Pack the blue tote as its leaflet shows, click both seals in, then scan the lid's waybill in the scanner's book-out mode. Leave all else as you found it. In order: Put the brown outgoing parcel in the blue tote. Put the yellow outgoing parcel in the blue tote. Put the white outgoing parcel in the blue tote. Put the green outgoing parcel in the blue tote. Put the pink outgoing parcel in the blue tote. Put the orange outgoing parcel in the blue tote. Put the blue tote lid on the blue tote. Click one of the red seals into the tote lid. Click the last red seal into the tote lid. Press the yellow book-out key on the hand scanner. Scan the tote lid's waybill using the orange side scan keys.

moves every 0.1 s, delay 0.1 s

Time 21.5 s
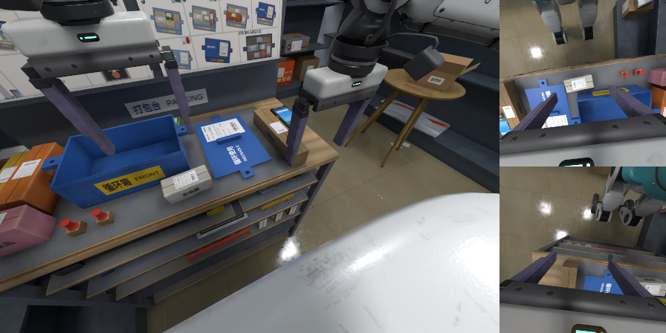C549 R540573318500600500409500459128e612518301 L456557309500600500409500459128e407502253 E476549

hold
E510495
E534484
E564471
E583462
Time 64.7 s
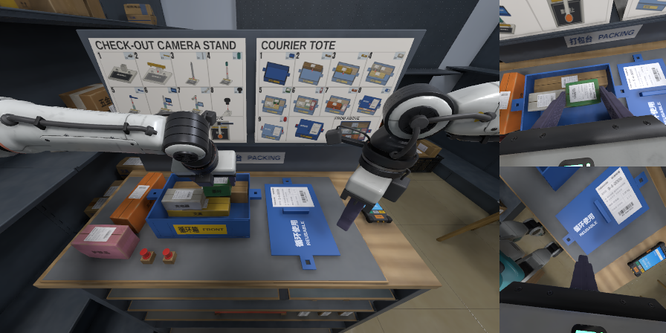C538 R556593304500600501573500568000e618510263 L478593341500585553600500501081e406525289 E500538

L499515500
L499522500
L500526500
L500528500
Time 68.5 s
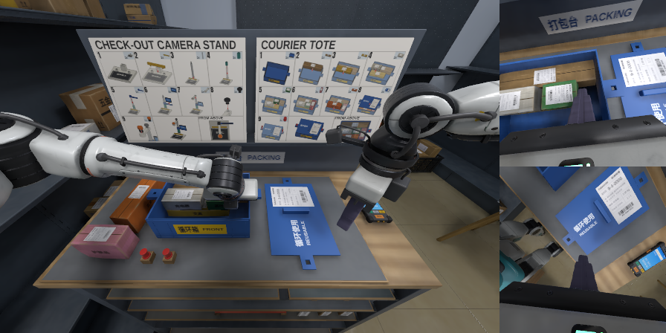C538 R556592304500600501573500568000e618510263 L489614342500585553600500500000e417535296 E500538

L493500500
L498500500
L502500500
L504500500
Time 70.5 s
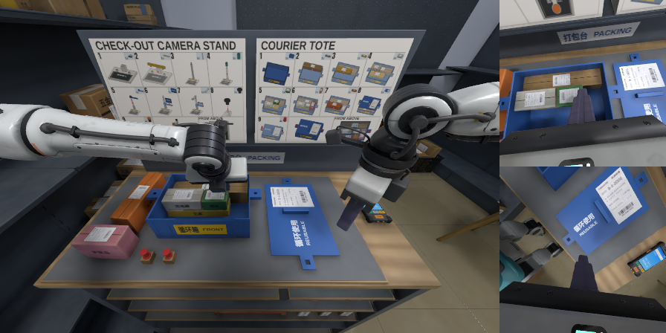C538 R556593304500600501573500568000e618510263 L481597340499586550600496508000e407527290 E500538

L466498487494484493540
L466498486493484493540
L467499487493484492531
L469499488494484492500
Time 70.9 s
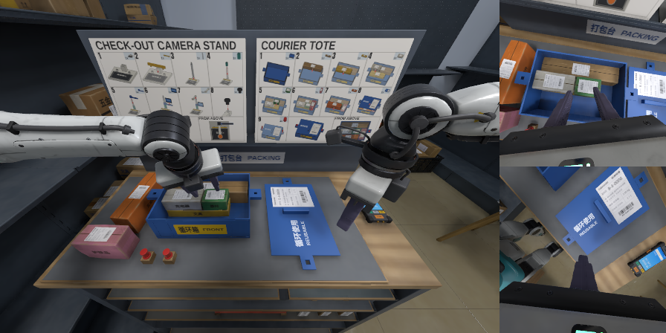C538 R556593304500600501573500568000e618510263 L466596334499591542593486533072e394529282 E500538

L470499488494484493500e477502480
L468500487493484494500e477501478
L465501486493484495500
L464502485493484495500
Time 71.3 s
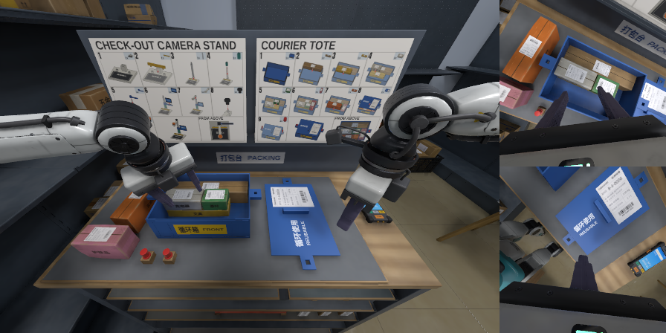C538 R556593304500600501573500568000e618510263 L452595329500595533580480556073e383530272 E500538

L466501486494484495500
L467502487494484497500
L468503487493483497500
L468504487493483498500
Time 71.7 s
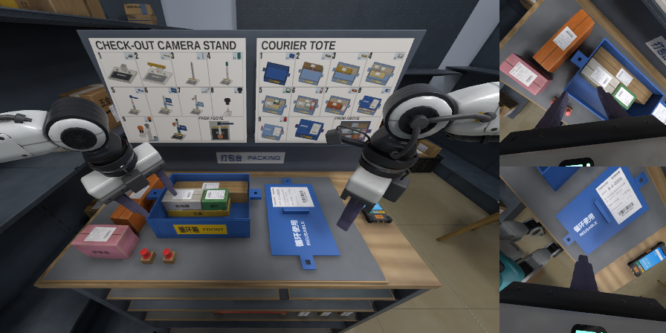C538 R556593304500600501573500568000e618510263 L437596323500597524563482576073e375534262 E500538

L467504486494483498500
L466503486494483498500
L467503486493483498500
L467504487493483499500
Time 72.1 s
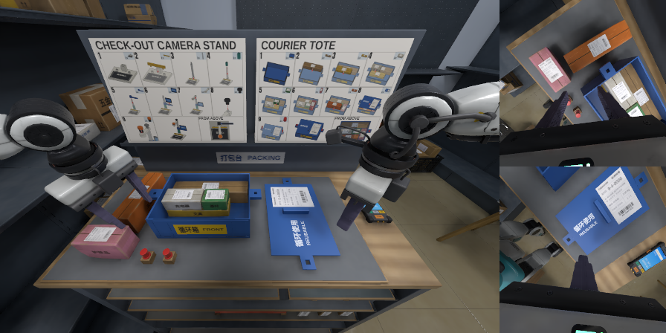C538 R556593304500600501573500568000e618510263 L422598317499599514540488591073e370537253 E500538

L467504487494482499500
L468503487494482498500
L470504487494484498500
L477509490495488499500
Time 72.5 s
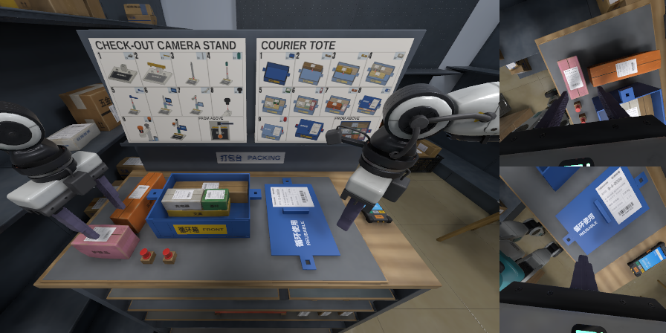C538 R556593304500600501573500568000e618510263 L408599311500600504513496599073e367540244 E500538

L485513494497493500500
L493510498
L498503500500499500500
hold
